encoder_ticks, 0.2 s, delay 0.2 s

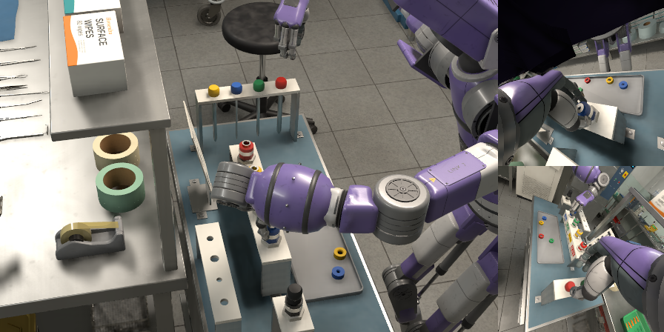R joints 151 87 -102 118 118 -78 -22, 376 -288 273, 0 -1 -100, 56 83 0, 40, tips 15 19 124, 24 74 125, 6 74 126, -9 41 66. L joints 114 29 -92 58 128 -102 -106, 521 150 148, 0 -1 -100, 74 68 -1, 24, tips 16 -26 124, 24 -66 125, 6 -65 124, -10 -43 55. Torso joints 463. Base. Camera 773 1155 1268, -15 -72 -68, -98 19 1
3761,3040,890,3388,3391,1161,1803,40,15,19,124,24,74,125,6,74,126,-9,41,66,3350,2383,1002,2702,3503,891,847,24,16,-26,124,24,-66,125,6,-65,124,-10,-43,55,463,0,0,2048

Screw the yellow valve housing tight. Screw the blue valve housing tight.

3761,3040,890,3388,3391,1161,1803,40,15,19,124,24,74,125,6,74,126,-9,41,66,3350,2380,1001,2701,3500,884,840,11,16,-26,124,24,-66,125,5,-65,125,-10,-42,56,463,0,0,2048
